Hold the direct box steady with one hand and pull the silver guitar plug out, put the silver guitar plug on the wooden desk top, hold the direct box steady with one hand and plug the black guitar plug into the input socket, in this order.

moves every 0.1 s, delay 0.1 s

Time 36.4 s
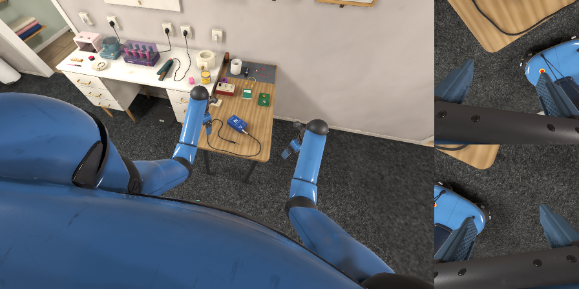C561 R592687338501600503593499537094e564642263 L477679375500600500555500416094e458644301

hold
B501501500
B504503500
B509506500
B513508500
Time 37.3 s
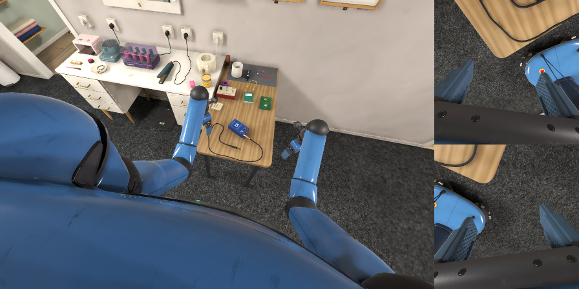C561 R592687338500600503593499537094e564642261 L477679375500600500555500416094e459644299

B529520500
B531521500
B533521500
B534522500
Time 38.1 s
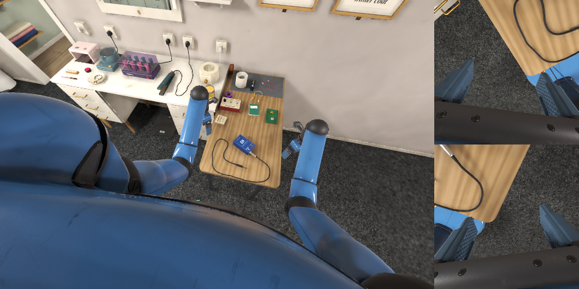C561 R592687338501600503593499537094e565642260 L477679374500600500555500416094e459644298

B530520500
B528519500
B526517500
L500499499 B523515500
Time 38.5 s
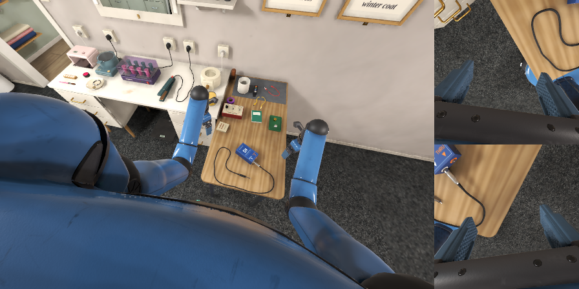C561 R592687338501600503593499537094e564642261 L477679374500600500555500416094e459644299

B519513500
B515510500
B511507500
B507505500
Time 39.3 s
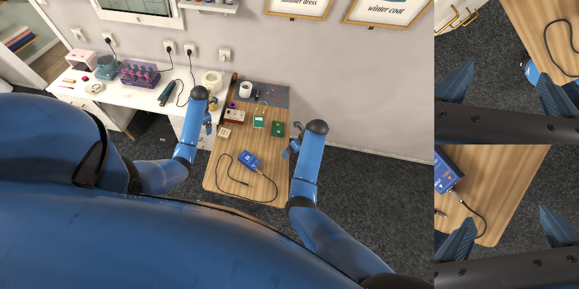C561 R592687338501600503593499537094e564642263 L477679375500600500555500416094e458644301

R498502499501491500496 L506503498500509499495
R496504498501484500500 L510505497500516498500
R494505496502477500493 L514506494501523498490
R492507495503470500500 L519508492502529497500
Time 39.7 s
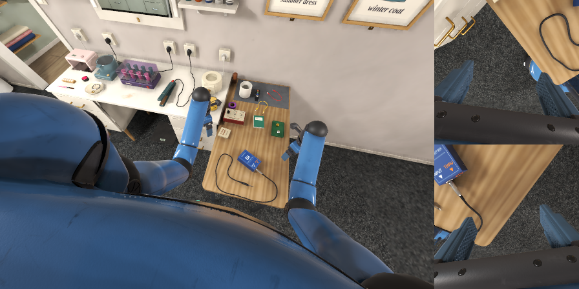C561 R591688337500600504584498554094e564642261 L480680373502600500538499408094e459645299

R491508494503466500500 L521509491502533496486
R490508493504464499496 L523509491502535496500
R490508494504464499492 L523509491503536497495
R490508494504464499500 L523510491504536497500
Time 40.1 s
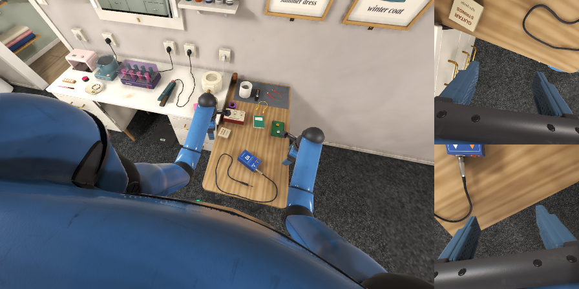C561 R587692335498600509546493589079e561645257 L490684370507600501488502401074e460646296

R490508495504464498496 L523510491504536496495
R490508494504464497500 L523509491504536496500
R491508494505464497496 L522509491505535497494
R491508494505463497500 L522510490506535497500
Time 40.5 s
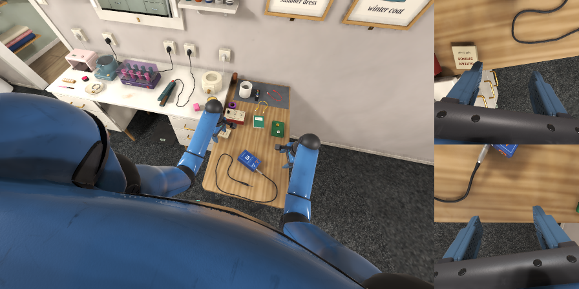C561 R583695332495599513492487599071e559647251 L500689365513599502438510423063e461647293

R490508494505463496497 L523510491506536496495
R490508494506464496500 L523509491507536497500
R490509494506464496496 L523509491507535497495
R490508494506464495500 L523510491507535497500
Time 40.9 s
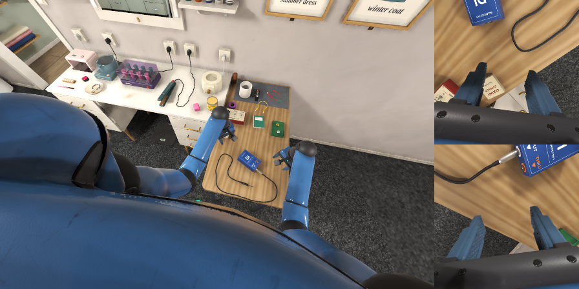C561 R578699330492598518439481577064e557649245 L510693361519598503407519468053e463648290

R491508494506465494496 L523510491508535497495
R491508494506465494500 L523509491509535497500
R490508494507464494496 L523509491510535497495
R490508494507464494500 L523509491510535497500
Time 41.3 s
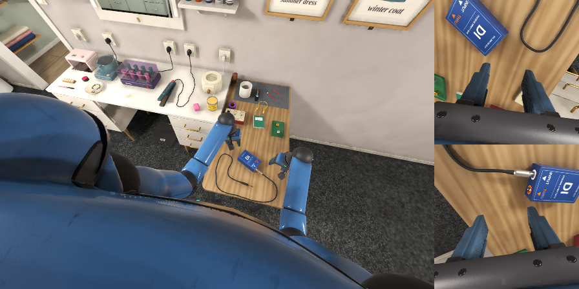C561 R574703327490597522407483532056e555651240 L521698358525597503406523523043e464648288

R490508494507465493496 L522509491510535497495
R490508494508465492500 L523509491511534497500
R490508494508465492497 L523509491512534498495
R491508494508465492500 L522509491512534498500
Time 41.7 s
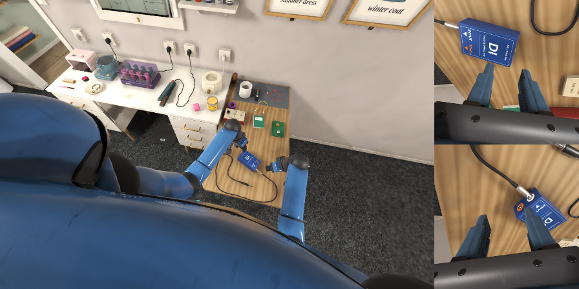C561 R570707325487595527403493477049e553652234 L531702353531595504432519571033e465648286

R491507495508466492497 L522509491512533498496
R492507495507470492500 L520508492511529498500
R493505496506475493500 L516506494509524498500
R495504497504483495500 L511504496507517498500
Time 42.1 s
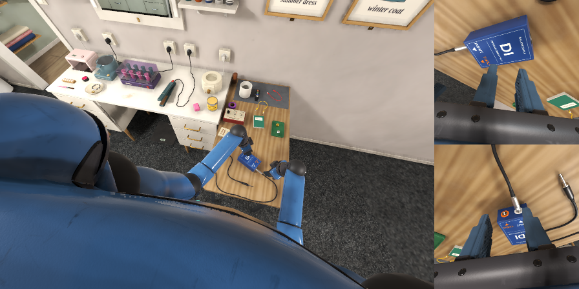C561 R566710323485594531425509434046e551652229 L540706350535593505473505596029e468648286

R497502498503490497500 L507502497504511499500
R498501499502495499500 L503501498502505500500
hold
hold
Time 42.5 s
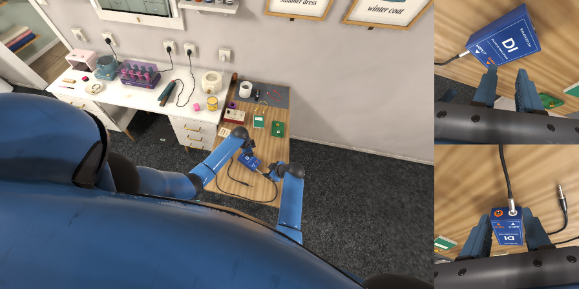C561 R565711322484593532436515425046e550652227 L543707349537593505487500599029e469648286

hold
R497504501499501500497 L498505501500501500500
R494509503499501500492 L496511501
R491516506500502500500 L494518502500501500500
R489523508500502499486 L494523502499502499500
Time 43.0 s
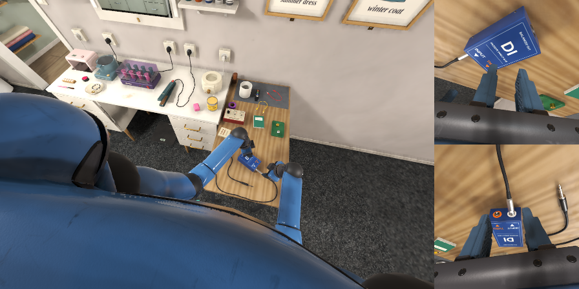C561 R563713322484594531435514425046e550652228 L542709349537593505488500599029e468648286

R490526508500502499500 L496523502
R493525508 L497519501500501500500
R496520507 L499514500
R498515505 L500509500
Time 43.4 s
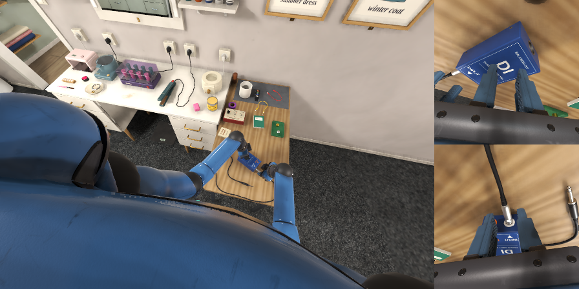C561 R559724326486594532433514427032e551652231 L540719349538593503491501600029e469647287

R498510503 L500505500
R498505502500500500497 L500503500
R499502501
R500501500500500500497
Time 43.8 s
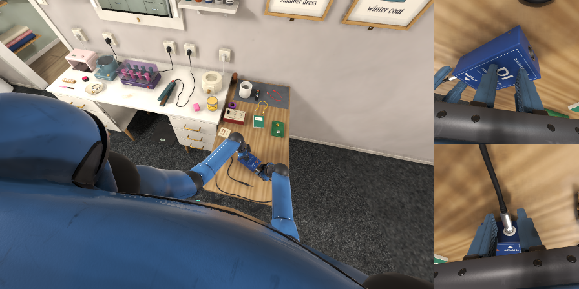C561 R558729328486594532433514427032e551652234 L540722350538593503491500600029e469647288

R501500500500500500497
hold
hold
hold
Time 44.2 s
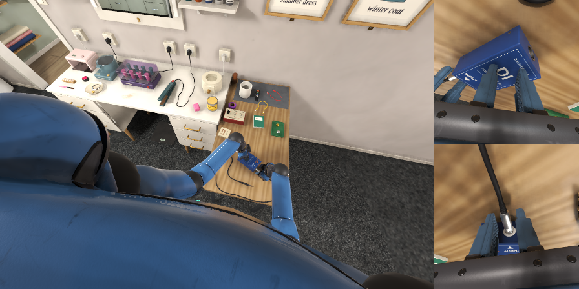C561 R558729328486594532433515427029e551652234 L540722350538593503490500600029e469647288

L500504499
L500507499
L500510499
R500501501 L499513499
L499515499
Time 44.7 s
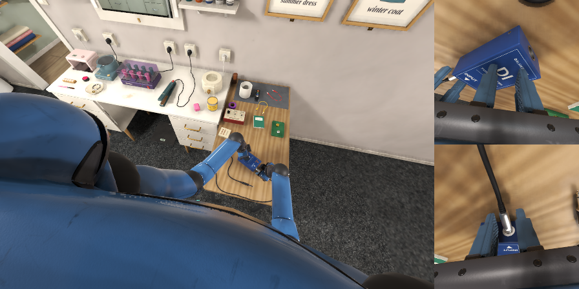C561 R559729328486594532433515427029e552652235 L541722351538592504491500600029e470647289

L499516499
hold
hold
R502502504499499501500 L499517499
R503502506499498501471
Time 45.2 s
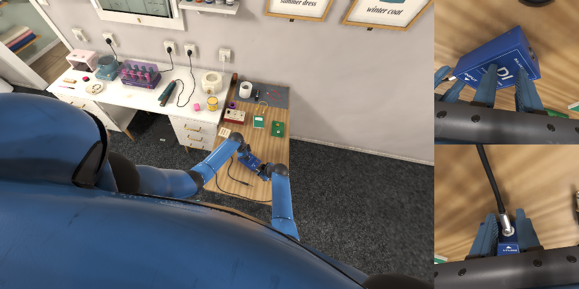C561 R559729329486594532433515427029e552652236 L541722351538592504490500600029e470647290

R502502505500499501500
hold
hold
hold
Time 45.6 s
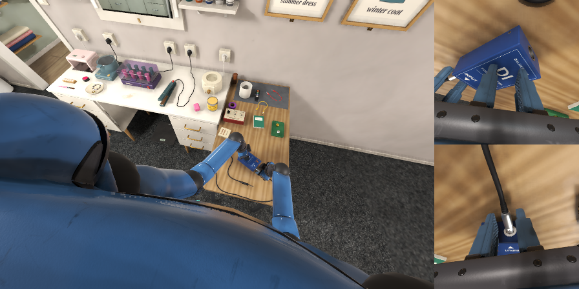C561 R559729330484593532434514426025e552652237 L541722351538592504490500600029e470647290

hold
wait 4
R503501502
R505501500
R509501497
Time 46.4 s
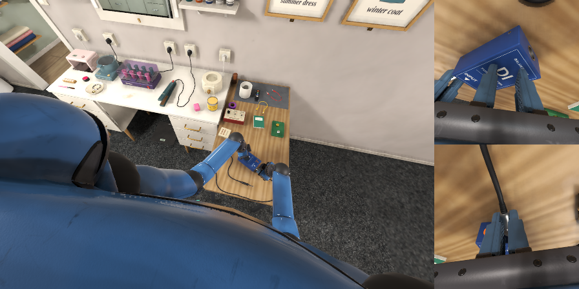C561 R559729330484593532434514426011e552652237 L541722351538592504491500600029e470647290

R513501493 L499518499
R518501488
R520501486
R517501488 L499517499
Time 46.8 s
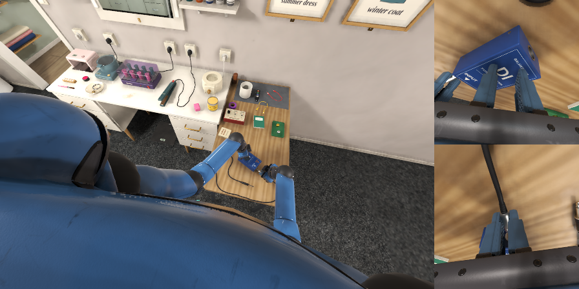C561 R564729326484593532434514426012e553652235 L541722351539592504490500600029e470647290

R511502494
R505503498
hold
hold
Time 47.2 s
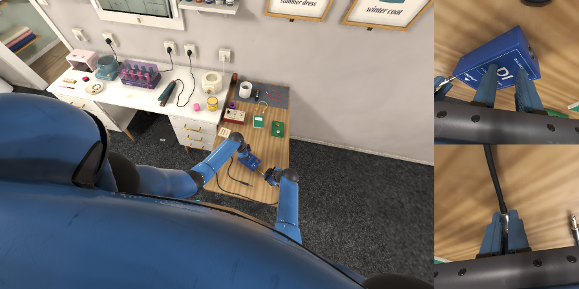C561 R567729323484593532434514426011e552652232 L541722351538592504490500600029e470647290

hold
hold
R501502503
R502502505 L499517499
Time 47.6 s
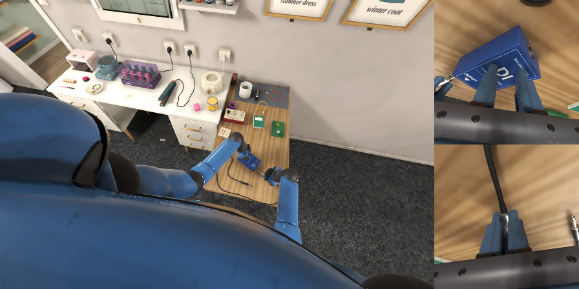C561 R567729323484593532434514426011e552652232 L541722351538592504490500600029e470647290

R502503505
hold
R501502502
hold
hold
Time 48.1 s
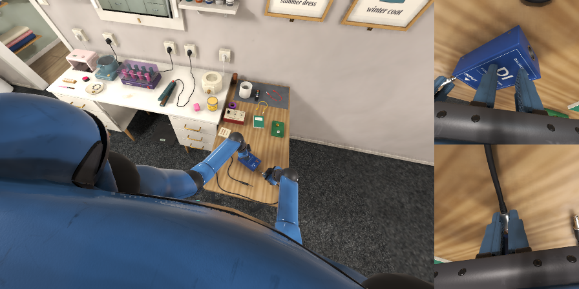C561 R567730324484593532434514427011e552652233 L541722351538592504490500600029e470647290

R504502505
R507502509499501501500
R513502516498502502500
R520502524497503502500
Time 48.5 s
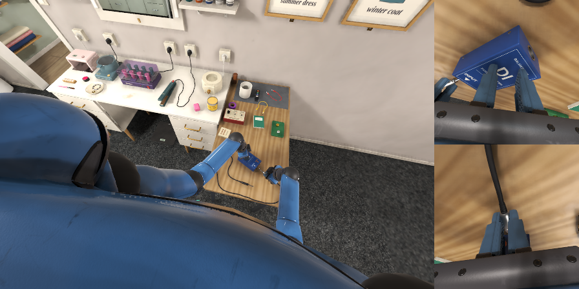C561 R569730326484593532433513427011e553652235 L541722351538592504490500600029e470647290

R522502528497504502500
R521502530497505503500
R512503530497505503500
R500503529496506503500
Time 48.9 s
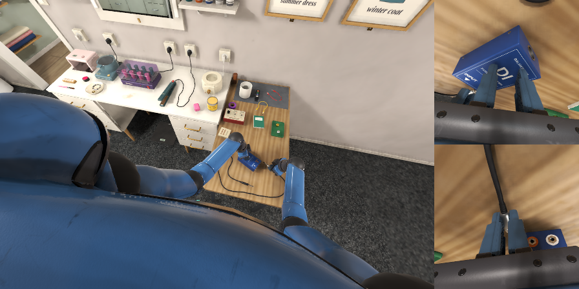C561 R578730337482594529428507431011e560649249 L541722351538592504490500600029e470647290

R490504527496506503500
R484505525497505502500
R485506520498503502500
R489507515498502502500
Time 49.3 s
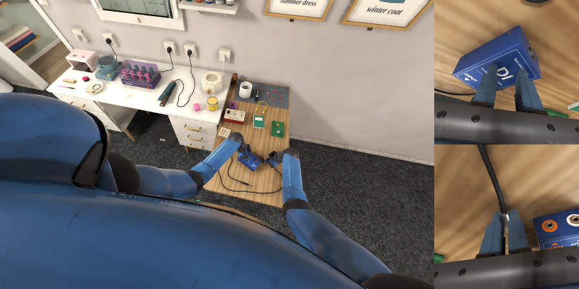C561 R573732348481595526422501437011e562643263 L541722351538592504490500600029e470647290

R493506510
R497505506500501500516
R500504503500500500500
hold
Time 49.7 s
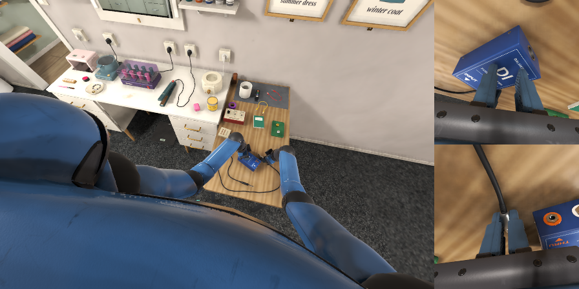C561 R570733351480595526421500438011e562640269 L541722351538592504490500600029e470647290

hold
hold
hold
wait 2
R503498500
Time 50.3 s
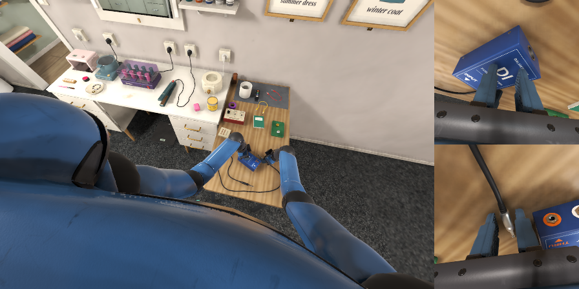C561 R570733351480595525421500438027e563640269 L541722351538592504490500600029e470647290

R506494498
R509489494499502500500
R510484490498505501500
R507483487497510502500
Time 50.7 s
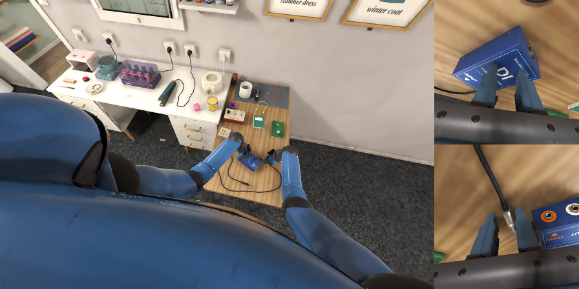C561 R573728348480595525420500440027e562642265 L541722351538592504490500600029e470647290

R503485485496517502500
R497491484495525502500
R491496484494530503503
R487498485494533504500
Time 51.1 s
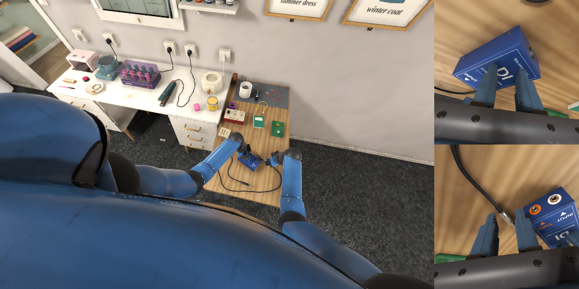C561 R572722340485596525406494467027e559647253 L541722351538592504490500600029e470647290

R485498485494534504505
R485499484495535503500
R486500485495536503500 L499518499
R485500486496536503500
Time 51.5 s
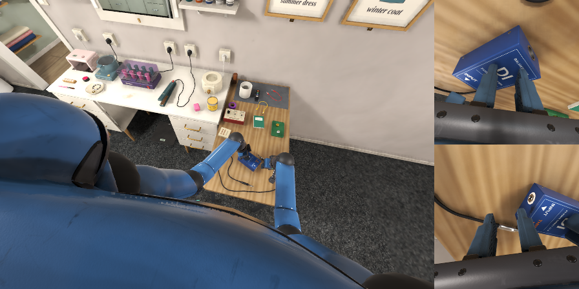C561 R565720332494597524403489520032e554651243 L541722351538592504490500600029e470647290

R484500486496535503500
R483501487495535504500
R482502488495535503504
R480503489494535502500
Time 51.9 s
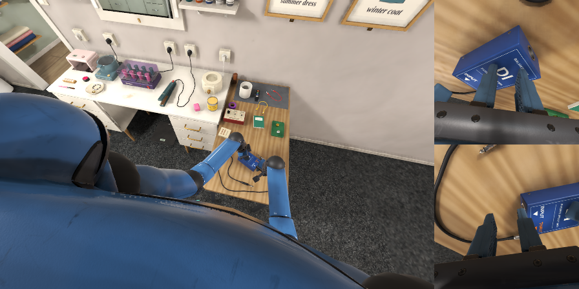C561 R558719325501598519428488568032e551652236 L541722352538592504490500600029e470647290

R479504490494535503505
R479504490494535502500
R479504489494536500500
R479503490495536499500
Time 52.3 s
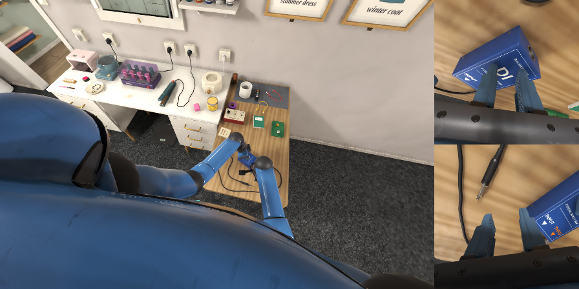C561 R548720319507599509473494596037e549652236 L541722351538592504490500600029e470647290

R479503490495535499500
R482503492496530499500
R485503494497525498503
R490503496498518498500
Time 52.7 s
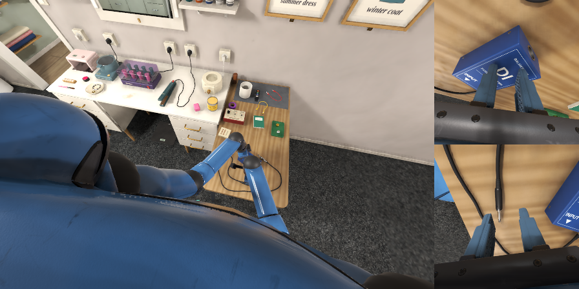C561 R539721314511599498522499598037e547652238 L541722351538592504490500600029e470647290

R494502498498511499500
R498501501499505500500
hold
hold
